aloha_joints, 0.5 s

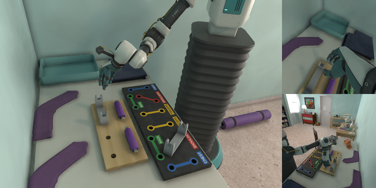R joints 13 34 82 2 -105 145, 389 -569 151, 36 -20 -91, -82 -54 -21, 35, tips 15 22 125, 21 71 126, 4 71 126, -13 72 122, -27 73 110. Torso joints 451. Base. Camera 1179 -298 706, -81 -9 -59, -16 99 7
[0.234, 0.594, 1.435, 0.038, -1.841, 2.533, 0.36, 0.015, 0.022, 0.125, 0.021, 0.071, 0.126, 0.004, 0.071, 0.126, -0.013, 0.072, 0.122, -0.027, 0.073, 0.110, 0.451, 0.000, 0.000, 0.000]

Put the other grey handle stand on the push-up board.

[0.259, 0.570, 1.355, 0.010, -1.786, 2.529, 0.36, 0.015, 0.021, 0.124, 0.021, 0.072, 0.126, 0.004, 0.072, 0.125, -0.013, 0.072, 0.122, -0.027, 0.074, 0.110, 0.451, 0.000, 0.000, 0.000]
